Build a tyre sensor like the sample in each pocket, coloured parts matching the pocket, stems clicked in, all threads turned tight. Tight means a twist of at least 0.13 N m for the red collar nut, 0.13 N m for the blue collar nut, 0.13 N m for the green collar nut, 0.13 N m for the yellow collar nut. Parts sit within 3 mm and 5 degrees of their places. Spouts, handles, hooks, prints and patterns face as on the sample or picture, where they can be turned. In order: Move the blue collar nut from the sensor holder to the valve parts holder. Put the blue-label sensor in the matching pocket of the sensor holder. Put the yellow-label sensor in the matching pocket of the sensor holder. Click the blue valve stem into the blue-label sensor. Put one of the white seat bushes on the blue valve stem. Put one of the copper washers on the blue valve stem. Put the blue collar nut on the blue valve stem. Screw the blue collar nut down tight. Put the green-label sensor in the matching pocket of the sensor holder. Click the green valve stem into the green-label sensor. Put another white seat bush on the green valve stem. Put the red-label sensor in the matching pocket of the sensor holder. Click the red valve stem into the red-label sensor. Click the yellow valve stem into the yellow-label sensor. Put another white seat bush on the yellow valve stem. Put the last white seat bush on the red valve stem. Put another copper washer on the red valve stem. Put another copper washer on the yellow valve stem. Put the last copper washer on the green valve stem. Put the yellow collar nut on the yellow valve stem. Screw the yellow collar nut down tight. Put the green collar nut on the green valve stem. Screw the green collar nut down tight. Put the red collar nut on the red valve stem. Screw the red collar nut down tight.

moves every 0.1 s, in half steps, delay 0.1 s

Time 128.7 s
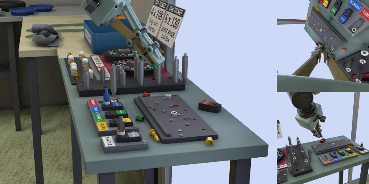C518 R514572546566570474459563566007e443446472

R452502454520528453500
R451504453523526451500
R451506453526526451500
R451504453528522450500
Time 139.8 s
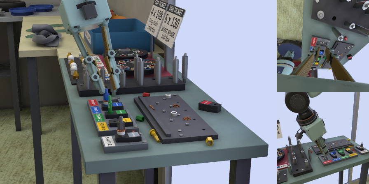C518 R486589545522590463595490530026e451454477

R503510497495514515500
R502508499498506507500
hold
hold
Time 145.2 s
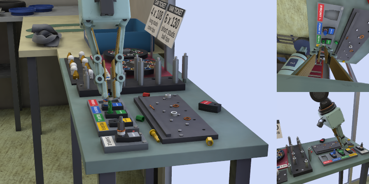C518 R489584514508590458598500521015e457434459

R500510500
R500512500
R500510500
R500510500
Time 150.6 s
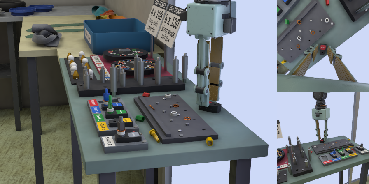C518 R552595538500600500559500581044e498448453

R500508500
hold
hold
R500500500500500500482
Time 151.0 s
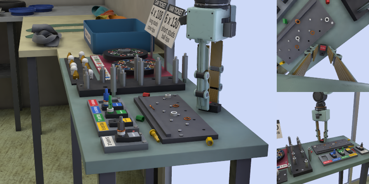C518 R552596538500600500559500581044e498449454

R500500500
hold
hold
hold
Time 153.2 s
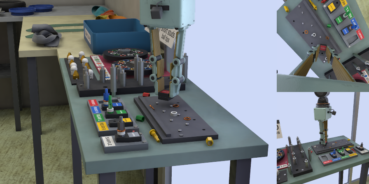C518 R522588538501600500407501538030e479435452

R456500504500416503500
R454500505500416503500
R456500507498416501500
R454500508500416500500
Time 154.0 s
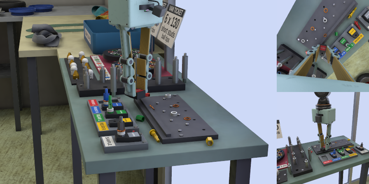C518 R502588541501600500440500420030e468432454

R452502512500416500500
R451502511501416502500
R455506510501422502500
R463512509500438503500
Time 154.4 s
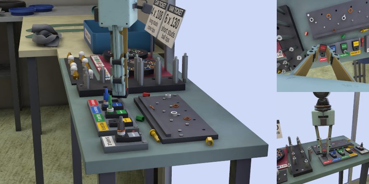C518 R492589544501600500499500400030e462432455

R474512507498458501500
R487510503500478500500
R496504501501490502500
R498502501
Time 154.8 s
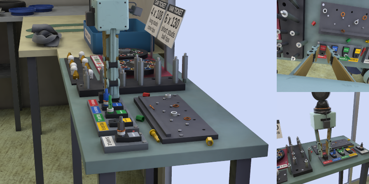C518 R488591545500600500521500402030e461433457

hold
R500500500
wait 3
R500504500
R500508500500498497500
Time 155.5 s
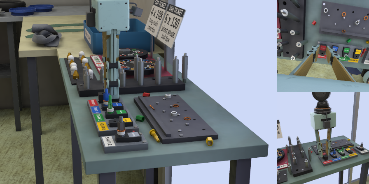C518 R488592545500600500521500402030e461433457

R501510502
R500510500
R500512500
R500512500
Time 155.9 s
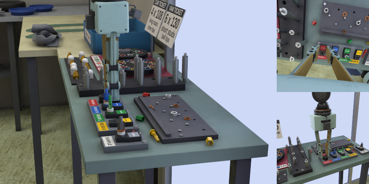C518 R488594545501600500522500402030e461434458

hold
R502502499500500500512
hold
R500500500500500500500
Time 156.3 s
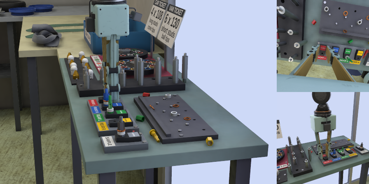C518 R488595545501600500522500402036e461434458

hold
hold
hold
R500492500
R500482500
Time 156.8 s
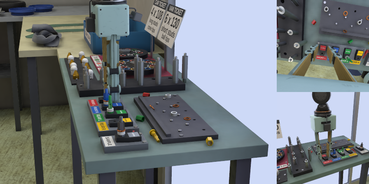C518 R488595545501600500522500402042e461434458

R500466500500502500500
R500454497
R502444487496510498500
R505442475490520498500
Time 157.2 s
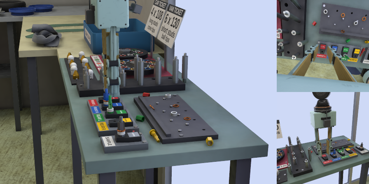C518 R488586544501600500520500402042e460429454

R509448458483536496500
R513456441477552491521
R515474429473562487500
R516490420471566482500
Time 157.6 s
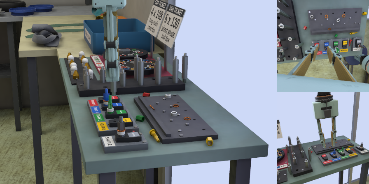C518 R490576534504599487488488401050e459426451

R517504416469568477500
R517514419469568474500
R517526419471566470500
R519534415471564464500
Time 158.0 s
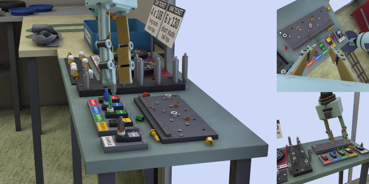C518 R494577516508594466438478425063e460429454

R517540416472560461500
R517544419473558460500
R515542432477548464500
R511538445482536470500
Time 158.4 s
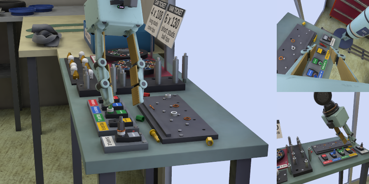C518 R497584500512584448410488459063e461435459

R507528465487524479500
R503520482492512488500
R500510494
R500504497499500498500
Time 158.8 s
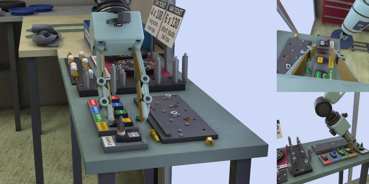C518 R499590492514577438402500479063e463442465

hold
hold
hold
R500502500
R500506500
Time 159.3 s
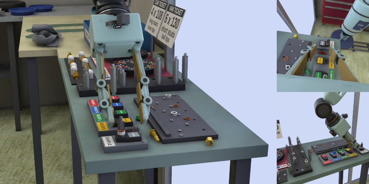C518 R499591492514577437402501479063e463442465

R500510500
R500512500
R500510500
R500510500
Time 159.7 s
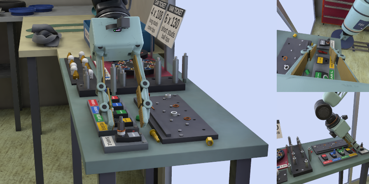C518 R499593492514577437402500479063e463444466

R500510500
R500512500
R500510500
R500510500
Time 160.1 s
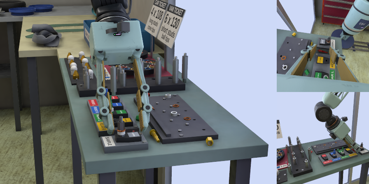C518 R499596492514577437402500479063e464445467

R500510500
hold
hold
hold
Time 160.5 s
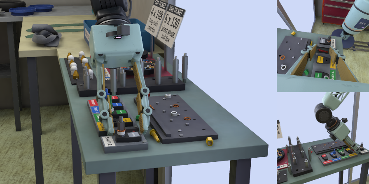C518 R499597492514577437402501479063e464446467

R500500500500500500485
hold
hold
hold
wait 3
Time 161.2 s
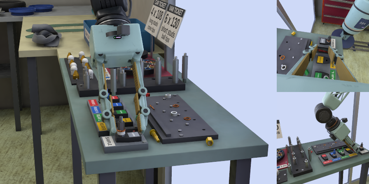C518 R499597491514577437402501479052e464446467

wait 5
R500494500
R500484500
R503472500
R511464501500498500500
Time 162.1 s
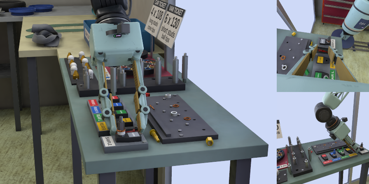C518 R499595492514577437402501479051e463444466

R531464502498492501500
R554470504498486501500
R580482507500480500500
R600492509500474497500
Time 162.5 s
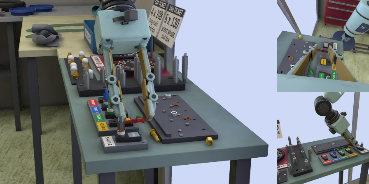C518 R506588492517577438404499473051e465441463

R610500511500470497500
R607504510500470497500
R589512508500474494500
R565518507500480494500
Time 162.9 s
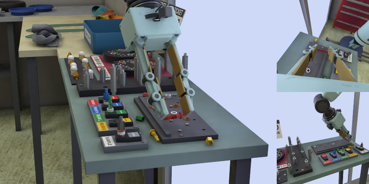C518 R531587494528577443411498454051e475443461

R536522505500486494500
R517522501
R506518500
R500512500
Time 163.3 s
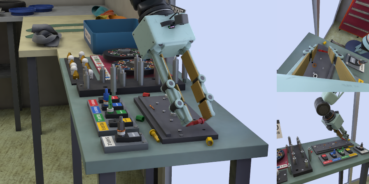C518 R539592495534576445415500447051e476446463

R497508500
R500506500
R500504500
hold
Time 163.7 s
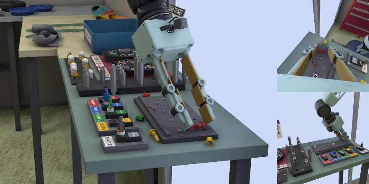C518 R539594495535576445415500447051e477447463

R500502500
hold
hold
hold
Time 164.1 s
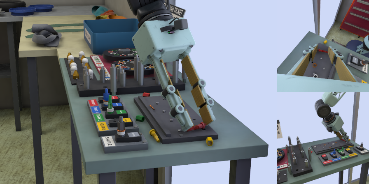C518 R539594495534576445415500447051e477447463

R500500500500498500510
hold
hold
hold
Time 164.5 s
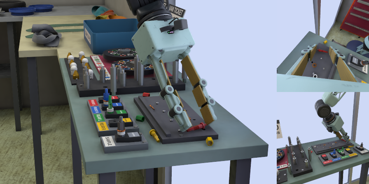C518 R539594495535576446416500446062e476447463

R500498500
R500494500503504500500
R500486500506508498500
R499478498516518491500
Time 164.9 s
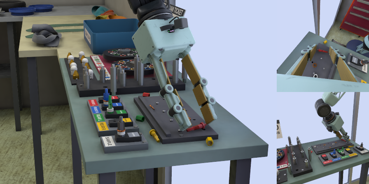C518 R539592495534577446414502449062e477445462

R497472500528530486461
R500472497541546483500
R500480497551558482500
R499488496555568484500
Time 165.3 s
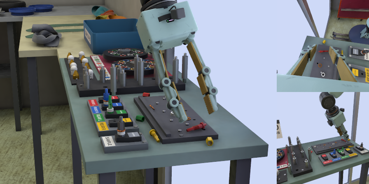C518 R538587495530586459405525483051e477433451

R497494497556574488500
R499496498554578493500
R499496496554580498500
R499500496549578505500
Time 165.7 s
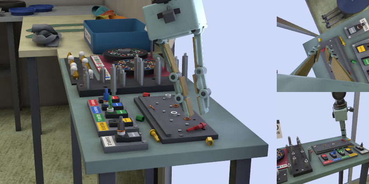C518 R538586494520596483417526550023e479421436

R500504497543574507500
R502508499535562510500
R500510497526546509500
R500510497517526507500
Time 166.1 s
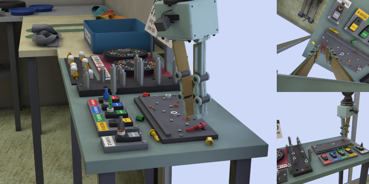C518 R538587493512599500447506584023e483417428

R500508500507512505500
hold
R498502501
hold
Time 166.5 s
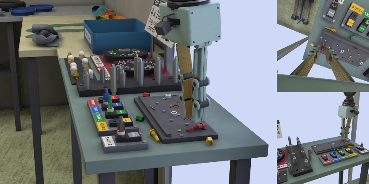C518 R538589493509599504455500589023e485416426

hold
hold
R500504500
R501510502
R503516500501498502500
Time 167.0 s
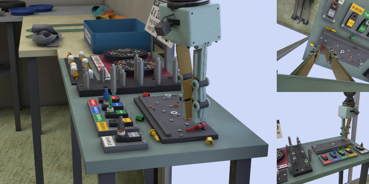C518 R538590493509599504454501589023e485416426

R502520499
R500522500
R500520500
R500516500
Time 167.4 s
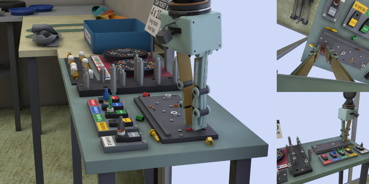C518 R538595493508600505454500589023e487419428

R500510500
R500506500
hold
R500502500502500499478
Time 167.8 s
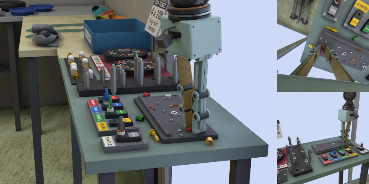C518 R538596493509600505454500589023e487420429

hold
R500502500500500500500
R500502500
hold
